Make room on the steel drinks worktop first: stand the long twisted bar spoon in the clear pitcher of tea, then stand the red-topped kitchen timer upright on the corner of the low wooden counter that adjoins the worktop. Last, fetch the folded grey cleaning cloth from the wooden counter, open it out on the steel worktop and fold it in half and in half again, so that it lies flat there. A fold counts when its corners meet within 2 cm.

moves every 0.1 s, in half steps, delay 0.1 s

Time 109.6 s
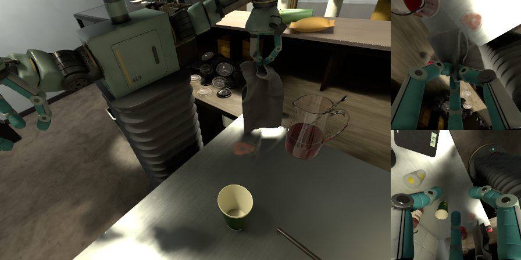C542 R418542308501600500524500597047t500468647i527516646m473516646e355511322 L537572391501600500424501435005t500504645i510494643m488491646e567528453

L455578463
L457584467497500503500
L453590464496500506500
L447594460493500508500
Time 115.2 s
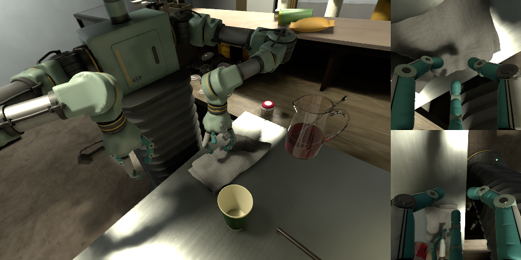C542 R447605332499600500476500597042t500471646i525514647m475515647e384541303 L501629367492599492427488433044t500530646i526485646m474485647e560568416

R592580577499474498500 L553504573506496495500
R594578578499476498500 L553504573507496492500
R594576578500476500500 L553504573507496492500
R592576577500476500500 L553504573507496492500
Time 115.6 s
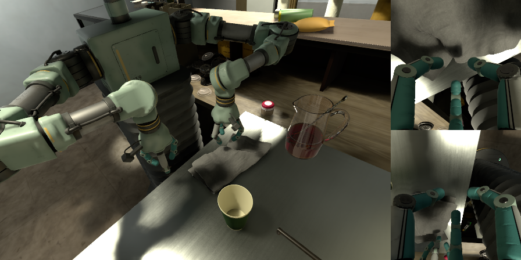C542 R461618344499600499463500593042t500471646i525514647m475515647e406549303 L510630378495600495428493431044t500530646i526485646m474485647e565566427

R592576577502474499500 L553506573507496492500
R592576577501474497500 L552506571506494493500
R577562564501480497500 L542504560506496493500
R548540542499486498500 L527502540
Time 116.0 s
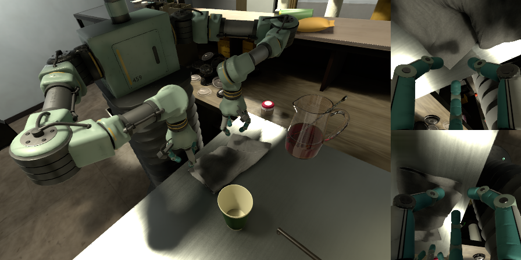C542 R476630356499600500451500587042t500471646i525514647m475515647e426558309 L518632390499600499430498429044t500530646i526485646m474485647e568564439

L511498519
R502504505
hold
hold
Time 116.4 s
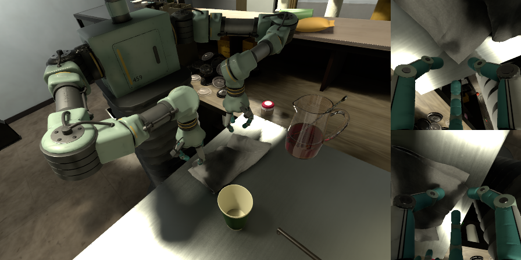C542 R479633358500600499448500586042t500471646i525514647m475515647e430560311 L520632392500600500430500428044t500530646i526485646m474485647e569564441

hold
hold
hold
R497496499 L498498501
